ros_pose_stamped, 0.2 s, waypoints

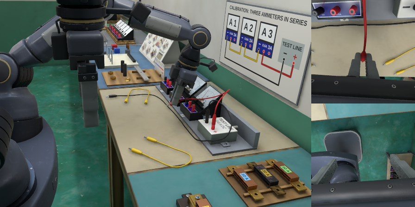R 259 -282 283, 0 0 -100, 0 -100 0, 110. L 562 109 93, -28 6 -96, -13 -99 -2, 10. Base. Camera 234 -734 479, 27 87 -40, 96 -28 3
right_pose: {position: {x: 0.2588, y: -0.2821, z: 0.2826}, orientation: {x: -1.000, y: 0.000, z: 0.001, w: 0.001}}
right_gripper: {position: 0.1100}
left_pose: {position: {x: 0.5620, y: 0.1091, z: 0.0928}, orientation: {x: -0.988, y: 0.064, z: 0.141, w: 0.020}}
left_gripper: {position: 0.0101}
base: {forward: 0.0000, left: 0.0000, turn_left: 0.000}

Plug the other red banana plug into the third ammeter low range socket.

right_pose: {position: {x: 0.2588, y: -0.2820, z: 0.2827}, orientation: {x: -1.000, y: 0.000, z: 0.001, w: 0.000}}
left_pose: {position: {x: 0.5701, y: 0.1178, z: 0.1117}, orientation: {x: -0.998, y: 0.055, z: 0.030, w: 0.015}}
left_gripper: {position: 0.0000}
base: {forward: -0.0001, left: -0.0001, turn_left: 0.000}
